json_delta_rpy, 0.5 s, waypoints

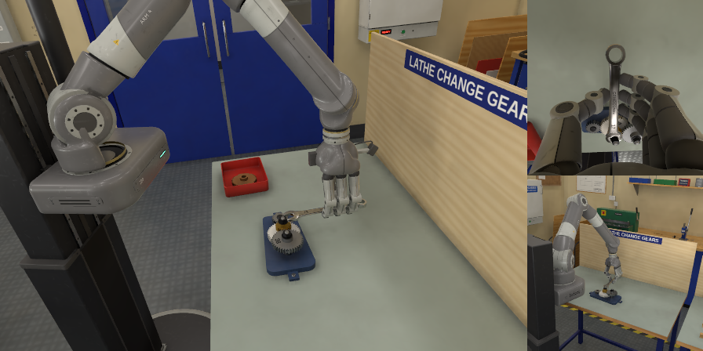R 589 93 87, 1 -8 -100, 27 -96 8, 12, tips 0 -20 175, 30 14 178, 0 15 177, -30 16 177. Base. Camera 544 -642 619, -15 85 -51, 99 12 -9

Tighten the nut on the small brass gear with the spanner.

{"arm": {"position": {"x": -9.6, "y": -5.7, "z": -0.4}, "rotation": {"roll": 0.0, "pitch": 0.1, "yaw": 0.0}, "grip": 0.00, "thumb": {"thumb_x": 0.0, "thumb_y": 17.0, "thumb_z": -7.0}, "index": {"index_x": 0.0, "index_y": -9.9, "index_z": -4.5}, "middle": {"middle_x": 0.0, "middle_y": -10.5, "middle_z": -3.8}, "ring": {"ring_x": 0.0, "ring_y": -10.2, "ring_z": -3.7}}}
